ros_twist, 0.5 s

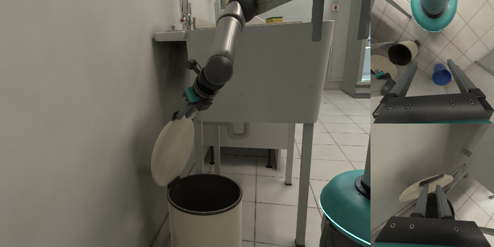R 409 -426 603, 3 -77 -64, -100 -3 0, 20. L 275 -39 818, 0 0 -100, 0 100 0, 80. Camera 804 284 816, -47 -84 -28, -86 50 -5

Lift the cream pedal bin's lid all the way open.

right_twist: {linear: {x: 0.053, y: -0.090, z: 0.008}, angular: {x: 0.00, y: 0.00, z: 0.00}}
right_gripper: {position: 0.020}
left_twist: {linear: {x: 0.000, y: 0.000, z: 0.000}, angular: {x: 0.00, y: 0.00, z: 0.00}}
left_gripper: {position: 0.080}
